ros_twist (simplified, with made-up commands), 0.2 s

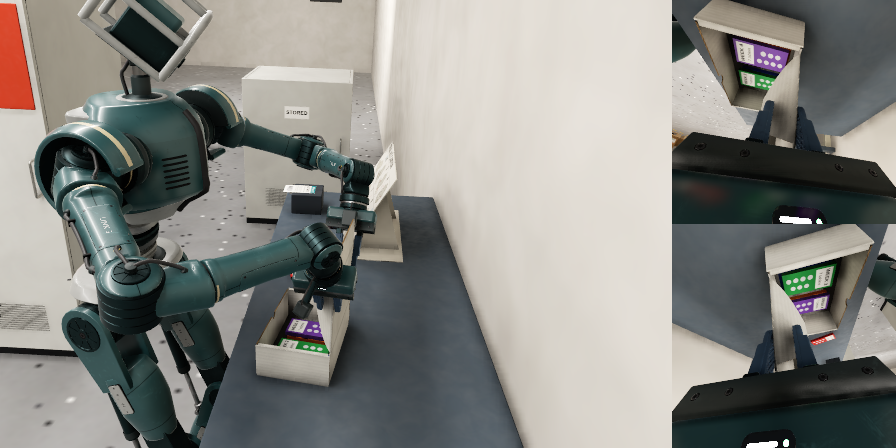R 464 -101 187, -3 52 -85, -100 -5 0, 24. L 452 90 183, 2 -52 -85, 100 4 0, 28. Base. Camera 679 -975 753, -21 89 -40, 97 25 4

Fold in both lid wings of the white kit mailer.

right_twist: {linear: {x: -0.022, y: -0.084, z: 0.006}, angular: {x: -0.58, y: -0.03, z: -0.02}}
right_gripper: {position: 0.040}
left_twist: {linear: {x: -0.027, y: 0.079, z: 0.008}, angular: {x: 0.57, y: 0.05, z: -0.01}}
left_gripper: {position: 0.040}
cmd_vel: {linear: {x: 0.000, y: 0.000}, angular: {z: 0.00}}
